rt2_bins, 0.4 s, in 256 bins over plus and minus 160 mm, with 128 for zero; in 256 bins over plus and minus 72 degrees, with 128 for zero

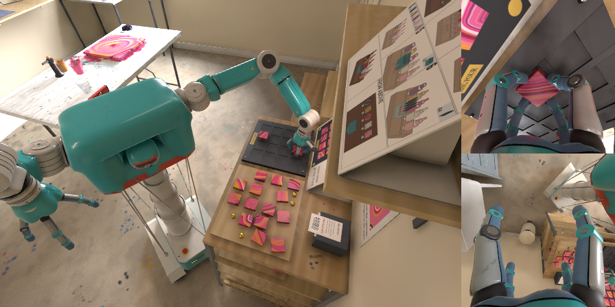R 342 -242 1268, 0 1 -100, 0 100 1, 126, tips 0 -73 123, 72 0 123, 0 72 123, -72 0 123. L 313 647 889, -6 1 -100, 59 -81 -5, 45, tips 0 29 123, 30 0 123, 0 -30 123, -29 0 122. Base. Camera 775 -26 1781, -55 33 -76, 56 83 -4

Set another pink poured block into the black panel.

0 128 128 128 128 128 128 0 128 128 128 128 128 128 128 128 128 128 128 128 130 127 124 128 128 128 194 128 128 128 128 128 128 128 128 128 128 128 128 128 128 128
